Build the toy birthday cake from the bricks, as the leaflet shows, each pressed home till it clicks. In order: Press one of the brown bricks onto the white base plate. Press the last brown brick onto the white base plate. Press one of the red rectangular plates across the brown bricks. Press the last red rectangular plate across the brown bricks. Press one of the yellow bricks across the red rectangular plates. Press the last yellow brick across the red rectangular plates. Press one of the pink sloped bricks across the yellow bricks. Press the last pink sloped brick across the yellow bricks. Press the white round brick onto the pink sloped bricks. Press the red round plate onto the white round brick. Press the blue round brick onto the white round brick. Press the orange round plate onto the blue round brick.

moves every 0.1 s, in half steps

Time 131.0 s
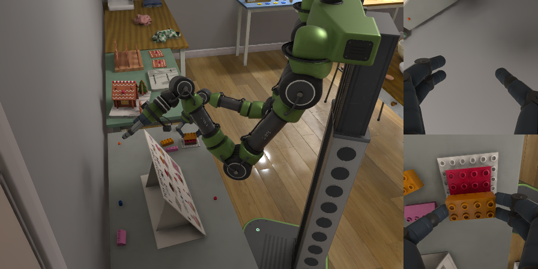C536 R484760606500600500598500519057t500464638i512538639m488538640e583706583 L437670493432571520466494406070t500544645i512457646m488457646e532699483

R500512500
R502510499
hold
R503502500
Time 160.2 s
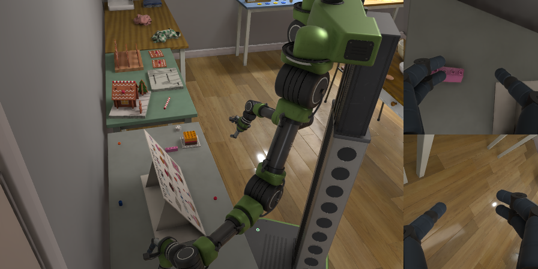C536 R546787660466571562523442578071t500456645i512544646m488544646e608708568 L457753415451586517476468592069t500544644i512457645m488457645e550703450

L513518494469506474500
L515522492469508474500
L513522491472508474500
L513522491476508476500
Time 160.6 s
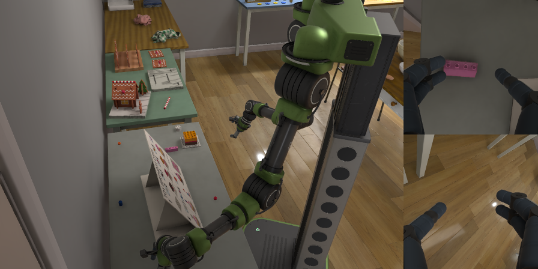C536 R546787660466571562523442578071t500456645i512544646m488544646e608708568 L459758413466594502477489597069t500544644i512457645m488457645e548703451

L512520492480506480500
L510516494485504483500
L506508495491502489500
L503502497
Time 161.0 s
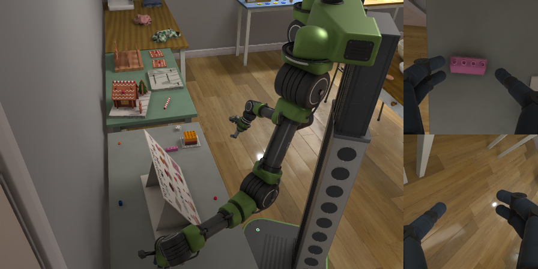C536 R546787660466571562523442578071t500456645i512544646m488544646e608708568 L461760412474597495478499598069t500544644i512457645m488457645e546703451

hold
hold
hold
L503516497
L502534496
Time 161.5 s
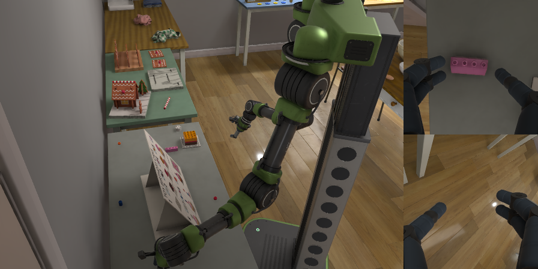C536 R546787660466571562523442578071t500456645i512544646m488544646e608708568 L461762412475597495478500598069t500544644i512457645m488457645e546703451

L502542496
L503540497
L502530499
L503522500
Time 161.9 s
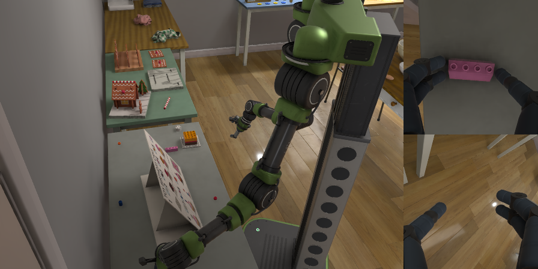C536 R546787660466571562523442578071t500456645i512544646m488544646e608708568 L461769411475597495478500598069t500544644i512457645m488457645e545702450

L501512502
hold
hold
hold
Lt500495493i500505493m500506493
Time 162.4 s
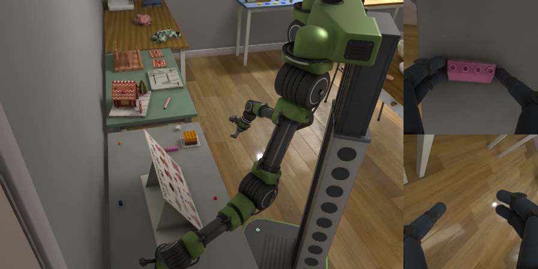C536 R546787660466571562523442578071t500456645i512544646m488544646e608708568 L461770411475597494478500598069t500544644i512457645m488457644e545702450

hold
Lt500496493i500505493m500505493
Lt500500501i500501500m500500501
Lt500488500i500508501m500508501
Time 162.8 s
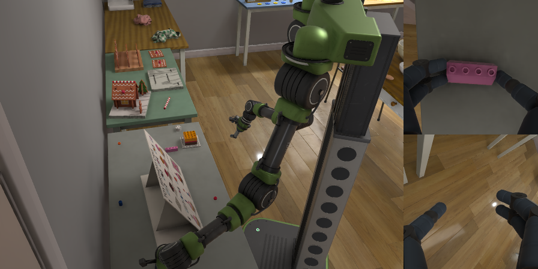C536 R546787660466571562523442578071t500456645i512544646m488544646e608708568 L461770411475597495478500598062t500540637i512462638m488462638e545702450

Lt500477496i500516499m500516499
Lt500469489i500523495m500523494
Li500523494m500523494
L503490500i500523493m500524493
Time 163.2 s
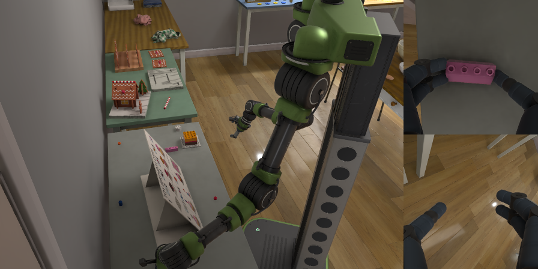C536 R546787660466571562523442578071t500456645i512544646m488544646e608708568 L461770411475597495478500598057t500536638i512462639m488462639e545702450

L503476500
L498452504500500503500
L488426511501500507500
L477404523503502513500
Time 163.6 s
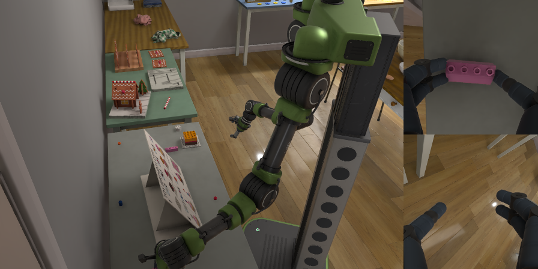C536 R546787660466571562523442578071t500456645i512544646m488544646e608708568 L460763412473596495478499598057t500536638i512462639m488462639e546703451

L470388532505502517500
L466380540504502520500
L464378547506502522500
L467378553506502522500
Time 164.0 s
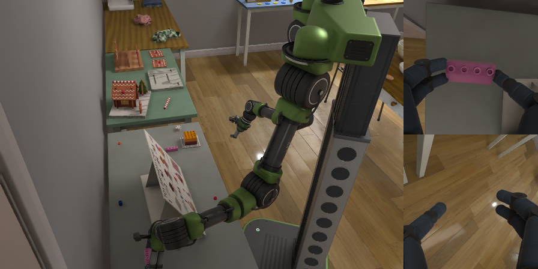C536 R546787660466571562523442578071t500456645i512544646m488544646e608708568 L454743418462593497480495598057t500536638i512462639m488462639e547703453

L469380559504502523500
L473384563504502523500
L478386569503504524500
L484390578501504523500
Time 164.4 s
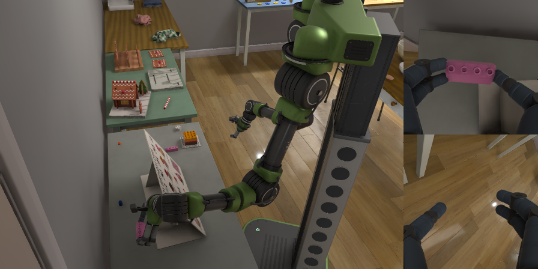C536 R546787660466571562523442578071t500456645i512544646m488544646e608708568 L448722429450587500482490598057t500536638i512462639m488462639e548704456

L491396587500506521500
L502404597497506518500
L513412606496506517500
L521424612495506515500
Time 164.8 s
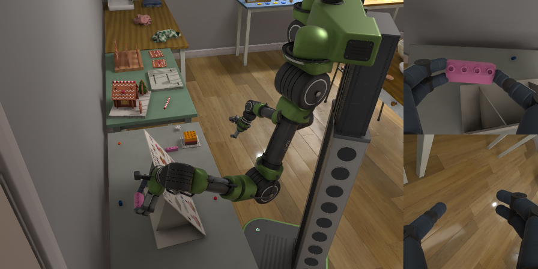C536 R546787660466571562523442578071t500456645i512544646m488544646e608708568 L447705446441580500486490599057t500536638i512462639m488462639e550705461

L529436618493508514500
L535448621493508514500
L540460625494508511500
L544472626495508510500
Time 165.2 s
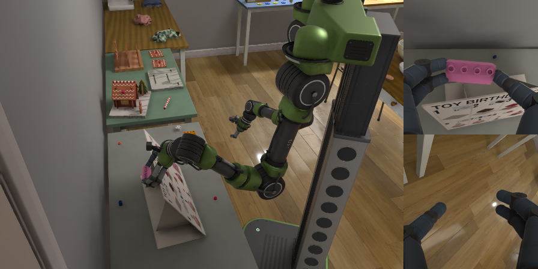C536 R546787660466571562523442578071t500456645i512544646m488544646e608708568 L452695467434576499491493599057t500536638i512462639m488462639e556707467

L545484628495508507500
L545496628498508507500
L544506629501508504500
L543518628504508505500
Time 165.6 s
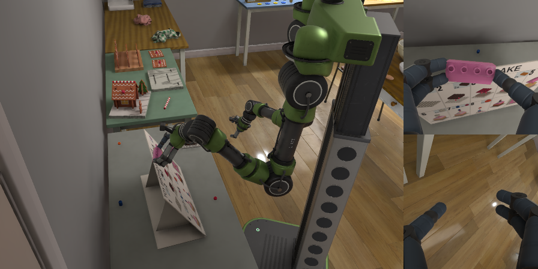C536 R546787660466571562523442578071t500456645i512544646m488544646e608708568 L460694490432573501496495600057t500536638i512462639m488462639e566708471

L539528626508508503500
L534540624511508504500
L530548622513506502500
L528554619514506501500
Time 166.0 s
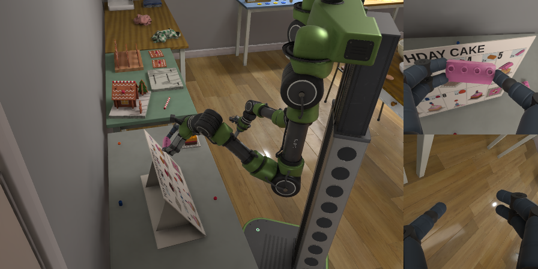C536 R546787660466571562523443578071t500456645i512544646m488544646e608708568 L465699509430572506499491600057t500536638i512462639m488462639e574708470

L526558618516506500500
L522564616516504497500
L522566616514502495500
L521566615513502494500
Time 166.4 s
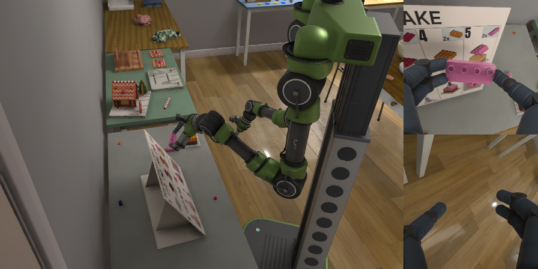C536 R546787660466571562523443578071t500456645i512544646m488544646e608708568 L470711533432572514501482598057t500536638i512462639m488462639e576708468

L522566616512502489500
L522566616509500486500
L522564616505498485500
L523562618503496482500
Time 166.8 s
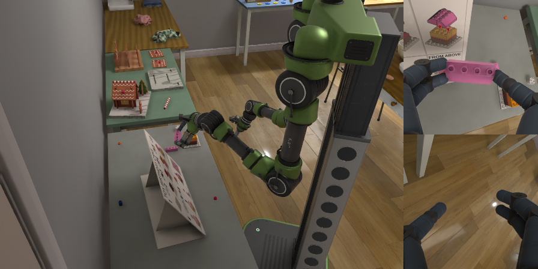C536 R546787660466571562523443578071t500456645i512544646m488544646e608708568 L473723554437576518499477597057t500536638i512462639m488462639e571708472

L525558619498496480500
L528556619496496477500
L529554621493494474500
L530554622490494474500
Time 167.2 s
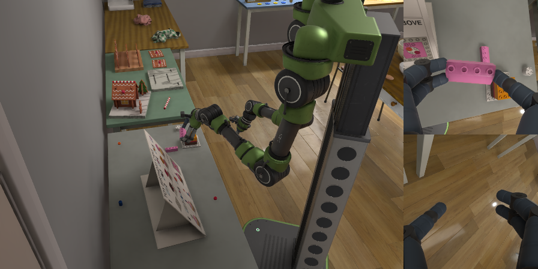C536 R546787660466571562523443578071t500456645i512544646m488544646e608708568 L478734575447584514493480598057t500536638i512462639m488462639e561707484

L530552622489492472500
L532552621486492472500
L532552618484492469500
L530552610485492471500
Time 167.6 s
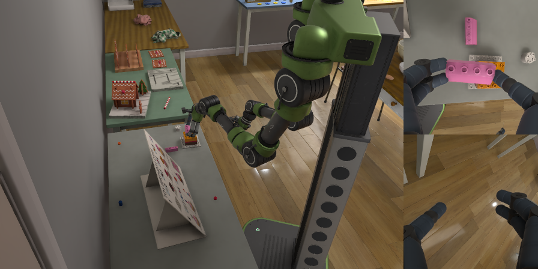C536 R546787660466571562523443578071t500456645i512544646m488544646e608708568 L483744597462592504486490598057t500536638i512462639m488462639e552700504

L526552597485494473500
L521548569489496481500
L513542536
L508530509499498496500
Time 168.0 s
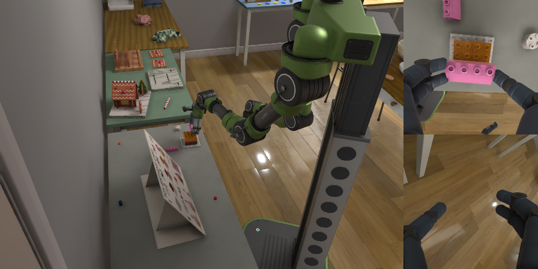C536 R546788660466571562523443578071t500456645i512544646m488544646e608708568 L487752610473596495482500598057t500536638i512462639m488462639e545690520

L503516497
hold
hold
Lt500473490i500524493m500524492
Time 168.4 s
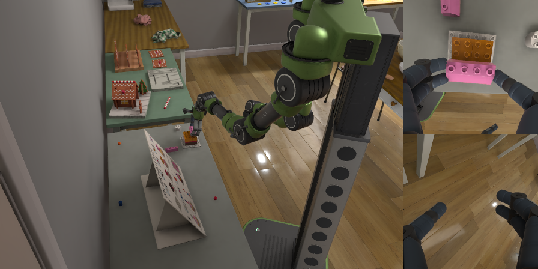C536 R547787660466571562523443578071t500456645i512544646m488544646e608708568 L487755611474597495481500598057t500536638i512462639m488462639e545690520

hold
hold
hold
L499498496
hold
